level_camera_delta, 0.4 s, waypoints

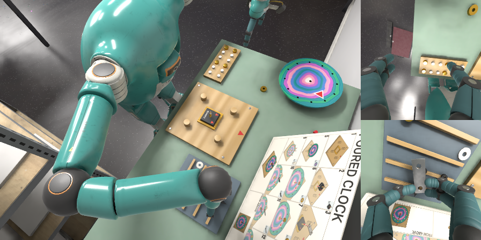R 31 702 67, 1 100 0, 17 0 98, 16, tips 0 -18 130, 12 15 131, -12 14 132. L 217 620 653, 0 100 0, -47 0 -88, 110, tips 0 64 146, 12 -63 147, -12 -63 146. Base. Camera 1594, -9 90 42, 100 10 0

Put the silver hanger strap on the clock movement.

R502490562499428501485t500504498i500498499m500496498 L500500500500500500501t500500500i500500500m500500501 B500500500
